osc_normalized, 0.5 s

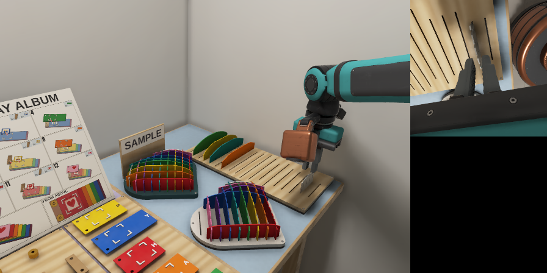R 570 138 71, 0 0 -100, -68 -73 0, 12. Base. Camera -108 450 482, 90 -4 -44, -3 -100 3

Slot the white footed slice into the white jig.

[0.002, 0.003, -0.211, 0.000, 0.000, 0.000, 0.78, 0.000, 0.000, 0.000]
